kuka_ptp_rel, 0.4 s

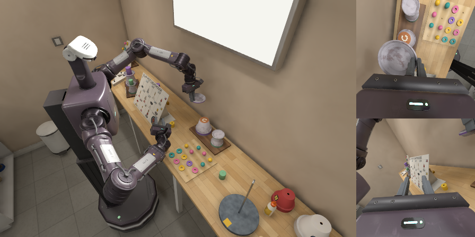R joints 83 74 -121 126 12 34 86, 373 -36 276, 8 100 -3, 90 -9 -42, 33. L joints 119 12 -121 67 -67 36 84, 614 67 302, 8 -16 -98, -89 -45 0, 5. Torso joints 788. Base. Camera 313 -859 1034, 15 72 -68, 97 -24 -4

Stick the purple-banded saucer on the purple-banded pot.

R: PTP_REL {A1 0.01, A2 -0.04, A3 0.01, A4 0.03, A5 -0.01, A6 -0.08, A7 0.00}
L: PTP_REL {A1 -0.02, A2 -0.03, A3 -0.13, A4 -0.28, A5 0.08, A6 0.40, A7 -0.59}
L: GRIP(0.0)
SET_base({forward 0.0, left -0.3, turn_left -0.04})
